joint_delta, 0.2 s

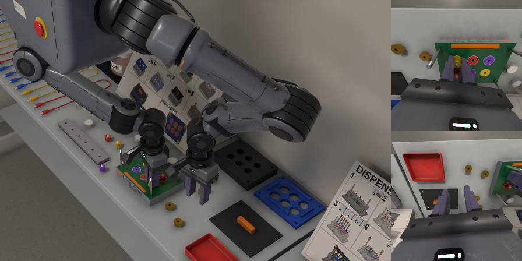R joints 54 54 -117 118 -44 -43 131, 205 -245 138, 0 0 -100, -17 99 0, 36. L joints -6 2 -61 80 17 -75 34, 195 -56 50, 0 0 -100, 18 98 0, 17. Torso joints 728. Base. Camera -609 -1149 1381, 51 58 -64, 77 -63 4

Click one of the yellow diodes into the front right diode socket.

R500501500501500500500500 L500495504482497513500483 B500500500
